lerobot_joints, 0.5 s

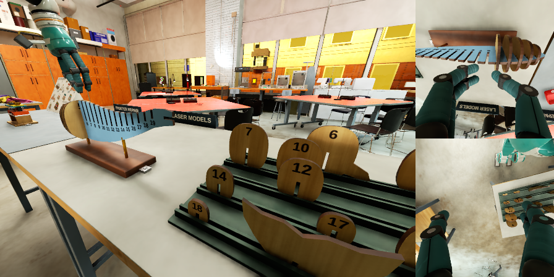R joints 19 147 19 88 -30 109 111, 291 -328 1333, 0 0 -100, 0 100 0, 126, tips 0 -75 146, 12 74 147, -12 74 147. L joints 92 122 -92 78 -62 81 72, 294 679 1052, 16 -7 -98, -14 99 -10, 22, tips 0 21 145, 12 -18 147, -12 -18 146. Torso joints 473. Base. Head 41 20. Camera 178 62 1065, 71 62 -34, 66 -75 0
{"right_j1.pos": 18.9, "right_j2.pos": 146.8, "right_j3.pos": 19.0, "right_j4.pos": 87.7, "right_j5.pos": -30.4, "right_j6.pos": 109.1, "right_j7.pos": 110.9, "right_grip.pos": 100, "right_thumb_x.pos": 0.0, "right_thumb_y.pos": -74.9, "right_thumb_z.pos": 145.6, "right_index_x.pos": 11.5, "right_index_y.pos": 73.6, "right_index_z.pos": 146.7, "right_middle_x.pos": -11.5, "right_middle_y.pos": 73.6, "right_middle_z.pos": 146.7, "left_j1.pos": 91.7, "left_j2.pos": 122.3, "left_j3.pos": -91.9, "left_j4.pos": 78.2, "left_j5.pos": -62.3, "left_j6.pos": 81.1, "left_j7.pos": 71.9, "left_grip.pos": 17, "left_thumb_x.pos": 0.0, "left_thumb_y.pos": 20.8, "left_thumb_z.pos": 145.1, "left_index_x.pos": 11.5, "left_index_y.pos": -18.5, "left_index_z.pos": 146.9, "left_middle_x.pos": -11.5, "left_middle_y.pos": -17.5, "left_middle_z.pos": 146.2, "t1.pos": 472.9, "forward.pos": 0.0, "left.pos": 0.0, "turn_left.pos": 0.0, "pan.pos": 41.2, "tilt.pos": 20.0}

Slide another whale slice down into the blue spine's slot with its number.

{"right_j1.pos": 19.1, "right_j2.pos": 146.8, "right_j3.pos": 19.0, "right_j4.pos": 87.7, "right_j5.pos": -30.4, "right_j6.pos": 109.1, "right_j7.pos": 110.9, "right_grip.pos": 100, "right_thumb_x.pos": 0.0, "right_thumb_y.pos": -74.9, "right_thumb_z.pos": 145.6, "right_index_x.pos": 11.5, "right_index_y.pos": 73.6, "right_index_z.pos": 146.8, "right_middle_x.pos": -11.5, "right_middle_y.pos": 73.6, "right_middle_z.pos": 146.8, "left_j1.pos": 91.9, "left_j2.pos": 118.0, "left_j3.pos": -84.7, "left_j4.pos": 96.4, "left_j5.pos": -64.1, "left_j6.pos": 78.0, "left_j7.pos": 80.3, "left_grip.pos": 21, "left_thumb_x.pos": 0.0, "left_thumb_y.pos": 23.2, "left_thumb_z.pos": 144.9, "left_index_x.pos": 11.5, "left_index_y.pos": -21.1, "left_index_z.pos": 147.0, "left_middle_x.pos": -11.5, "left_middle_y.pos": -21.2, "left_middle_z.pos": 146.2, "t1.pos": 472.5, "forward.pos": 0.0, "left.pos": 0.0, "turn_left.pos": 0.0, "pan.pos": 41.1, "tilt.pos": 20.0}
